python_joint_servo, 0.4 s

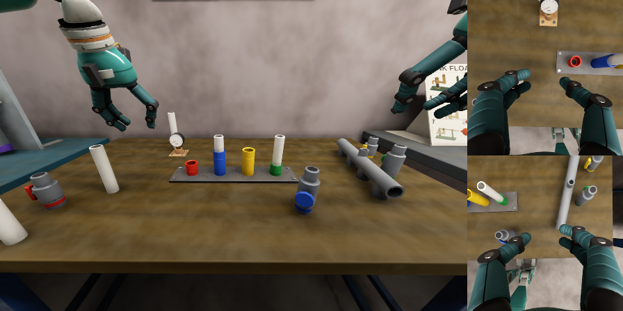R joints 53 79 -23 125 -106 90 -37, 469 -307 229, 43 1 -90, 1 -100 0, 44, tips 0 -31 145, 12 30 146, -12 30 147. L joints 68 56 -38 104 -121 94 -40, 563 226 179, 39 1 -92, -2 -100 -2, 46, tips 0 32 146, 12 -31 147, -12 -31 147. Torso joints 463. Base. Head 0 25. Camera 199 0 264, 91 0 -42, 0 -100 0
right.servo_j([0.931, 1.387, -0.401, 2.175, -1.853, 1.569, -0.651])
right.gripper.move(0.044)
right.move_thumb(0.000, -0.031, 0.145)
right.move_index(0.012, 0.030, 0.146)
right.move_middle(-0.012, 0.030, 0.147)
left.servo_j([1.180, 0.972, -0.664, 1.813, -2.106, 1.649, -0.698])
left.gripper.move(0.046)
left.move_thumb(0.000, 0.032, 0.146)
left.move_index(0.012, -0.031, 0.147)
left.move_middle(-0.012, -0.031, 0.147)
torso.move(0.463)
base.move(0.000, 0.000, 0.000)
head.move(0.001, 0.437)

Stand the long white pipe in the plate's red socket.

right.servo_j([0.933, 1.386, -0.402, 2.174, -1.854, 1.570, -0.651])
right.move_middle(-0.012, 0.030, 0.146)
left.servo_j([1.020, 1.156, -0.563, 1.912, -2.088, 1.602, -0.605])
